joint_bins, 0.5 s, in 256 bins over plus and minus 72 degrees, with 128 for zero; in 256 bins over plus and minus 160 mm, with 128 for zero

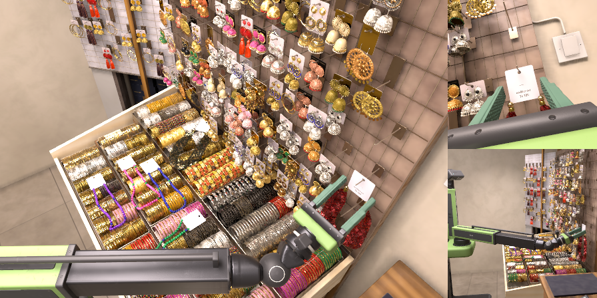R joints 35 319 128 -42 59, 974 -475 1154, 91 1 41, 0 -100 1, 68. Torso joints 550. Camera 468 -665 1760, 40 57 -72, 81 -58 0

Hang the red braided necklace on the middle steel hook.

131 99 126 125 131 159 128
